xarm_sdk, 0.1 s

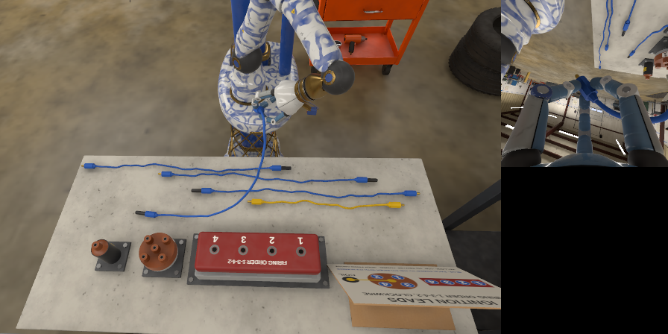R 376 56 379, -26 -69 -68, 87 -48 15, 18, tips 0 -15 145, 18 8 146, -14 8 145. Base. Camera 965 66 1014, -52 -5 -85, -3 100 -3
arm.set_servo_cartesian([376.1, 56.1, 379.1, 167.8, 46.3, 52.3])
arm.set_gripper_position(107)
arm.move_thumb(0.0, -15.1, 144.8)
arm.move_index(17.5, 8.4, 145.9)
arm.move_middle(-13.9, 8.3, 144.8)
base.move(0.0, 0.0, 0.0)

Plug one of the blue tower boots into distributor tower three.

arm.set_servo_cartesian([404.0, 17.5, 369.2, 160.9, 53.2, 56.1])
arm.set_gripper_position(19)
arm.move_thumb(1.0, -9.1, 142.8)
arm.move_index(-4.9, 0.3, 133.3)
arm.move_middle(5.0, 4.0, 134.8)
base.move(0.2, -0.2, 0.0)
